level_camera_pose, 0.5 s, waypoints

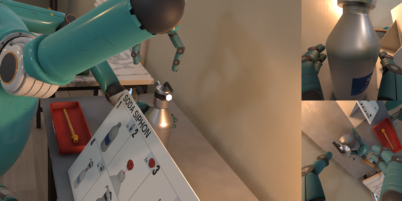R 60 306 822, 1 100 0, -97 1 25, 90, tips 0 -54 146, 12 53 147, -12 53 147. L 100 530 846, 65 4 -76, -76 -1 -65, 122, tips 0 72 146, 12 -67 147, -12 -67 147. Base. Camera 646, 7 46 89, 99 -15 0
R515577455501600500403501525090t500500500i500500500m500500500 L525633461565504424424499435122t500500500i500500500m500500500 B500500500

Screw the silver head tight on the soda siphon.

R510574452501600500403501524091m500501500 L510627479565504424424499435118t500496499
